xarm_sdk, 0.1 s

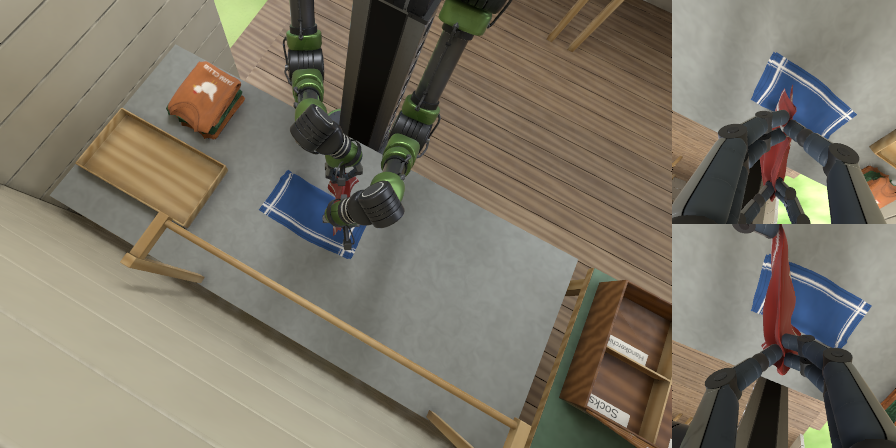R 467 138 274, 8 8 -99, 51 -86 -3, 0, tips 0 -10 144, 12 5 146, -12 5 145. L 575 199 274, -11 -3 -99, 51 -86 -3, 0, tips 0 8 145, 12 -3 146, -12 -4 147. Base. Camera 803 259 1157, -23 -8 -97, -49 87 5
right.set_servo_cartesian([467.1, 137.6, 274.2, -178.4, -6.1, 30.2])
right.set_gripper_position(0)
right.move_thumb(0.0, -10.3, 143.7)
right.move_index(11.5, 4.9, 146.0)
right.move_middle(-11.5, 5.3, 144.6)
left.set_servo_cartesian([575.3, 198.7, 274.2, -178.3, 6.1, 30.7])
left.set_gripper_position(0)
left.move_thumb(0.0, 8.3, 144.5)
left.move_index(11.5, -2.9, 145.8)
left.move_middle(-11.5, -3.6, 146.6)
base.move(0.0, 0.0, 0.0)

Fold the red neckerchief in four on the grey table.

right.set_servo_cartesian([466.9, 136.6, 273.5, -178.4, -5.9, 30.3])
right.move_thumb(0.0, 11.6, 131.7)
right.move_index(11.5, -13.4, 136.2)
right.move_middle(-11.5, -9.5, 137.4)
left.set_servo_cartesian([576.7, 198.4, 274.4, -178.4, 6.0, 30.8])
left.move_thumb(0.0, -15.6, 130.6)
left.move_index(11.5, 14.9, 136.1)
left.move_middle(-11.5, 16.7, 135.3)
base.move(0.4, -52.8, 0.1)
